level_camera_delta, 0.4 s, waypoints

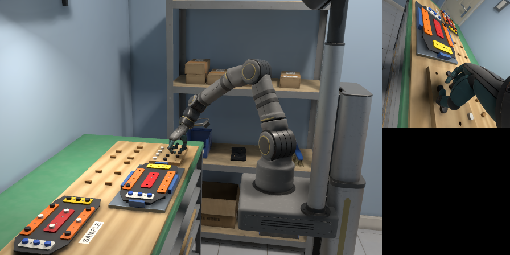R -50 564 1471, 0 100 0, -81 0 -58, 9, tips 15 24 91, 15 55 92, 5 36 62. Base. Camera 608, 0 30 96, 100 -1 0

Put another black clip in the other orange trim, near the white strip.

R499516500500500500501t500500500i500499500m500500500 B500500500
